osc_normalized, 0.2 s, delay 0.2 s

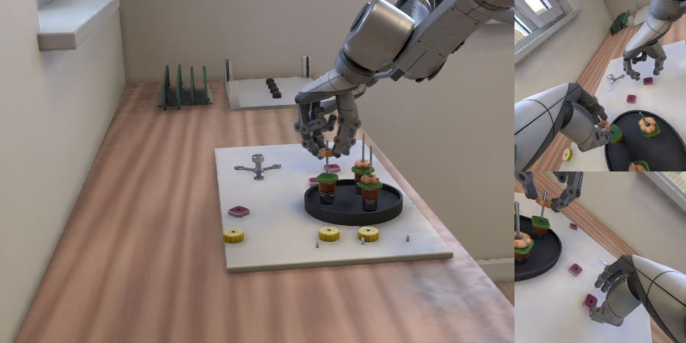R 581 -244 55, 0 0 -100, 100 9 0, 38, tips 14 24 134, 26 77 135, 7 78 136, -11 44 71. L 627 -48 123, 0 0 -100, -71 70 0, 20, tips 15 -31 134, 25 -67 136, 7 -67 136, -11 -47 60. Base. Camera 824 1085 473, -7 -94 -32, -100 8 -3

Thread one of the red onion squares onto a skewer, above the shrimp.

[0.002, 0.001, -0.045, 0.000, 0.000, 0.000, 0.28, 0.000, 0.000, 0.000, 0.000, 0.000, 0.000, 0.000, 0.000, 0.000, 0.000, 0.000, 0.000, -0.003, -0.004, -0.053, 0.000, 0.000, 0.000, 0.89, -0.007, 0.001, 0.001, 0.000, 0.000, 0.000, 0.000, 0.000, 0.000, 0.000, 0.000, 0.000, 0.000, 0.000, 0.000]
